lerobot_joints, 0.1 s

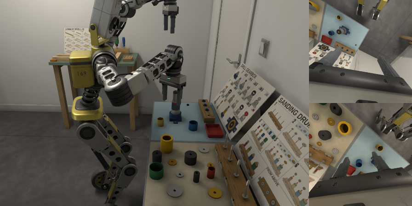R joints 89 87 -69 119 101 -108 0, 323 -380 196, 0 0 -100, -57 82 0, 67. L joints 151 -17 -138 38 -9 110 -139, 401 -47 452, 0 0 -100, 0 100 0, 110. Torso joints 372. Base. Camera 38 -1248 613, 21 88 -43, 97 -23 0
{"right_j1.pos": 89.5, "right_j2.pos": 86.6, "right_j3.pos": -68.9, "right_j4.pos": 119.1, "right_j5.pos": 100.6, "right_j6.pos": -107.8, "right_j7.pos": -0.3, "right_grip.pos": 61, "left_j1.pos": 150.9, "left_j2.pos": -16.5, "left_j3.pos": -137.9, "left_j4.pos": 37.7, "left_j5.pos": -8.6, "left_j6.pos": 109.8, "left_j7.pos": -138.9, "left_grip.pos": 100, "t1.pos": 372.2, "forward.pos": 0.0, "left.pos": 0.0, "turn_left.pos": 0.0}

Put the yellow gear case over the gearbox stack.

{"right_j1.pos": 88.2, "right_j2.pos": 94.2, "right_j3.pos": -68.5, "right_j4.pos": 117.7, "right_j5.pos": 99.7, "right_j6.pos": -107.4, "right_j7.pos": -19.0, "right_grip.pos": 61, "left_j1.pos": 150.9, "left_j2.pos": -16.5, "left_j3.pos": -137.9, "left_j4.pos": 37.7, "left_j5.pos": -8.6, "left_j6.pos": 109.8, "left_j7.pos": -138.9, "left_grip.pos": 100, "t1.pos": 372.2, "forward.pos": 0.1, "left.pos": 0.0, "turn_left.pos": 0.0}
